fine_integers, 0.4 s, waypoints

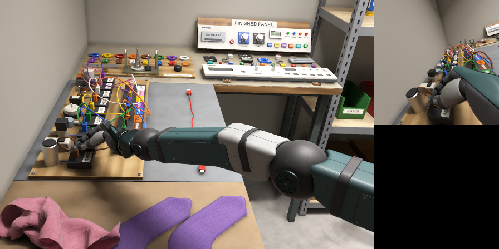R 894 342 69, 43 76 -48, 88 -48 3, 0, tips 17 37 124, 16 55 126, 6 44 72. Base. Camera 72 554 608, 72 -49 -49, -53 -85 6
89427,34165,6903,-20114,-12085,-12075,0,1661,3728,12440,1609,5501,12594,647,4381,7219,0,0,0

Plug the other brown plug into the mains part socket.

89439,34168,6881,-20110,-12103,-12045,1135,1494,2777,12438,1502,6583,12538,647,4380,7381,-5,0,0
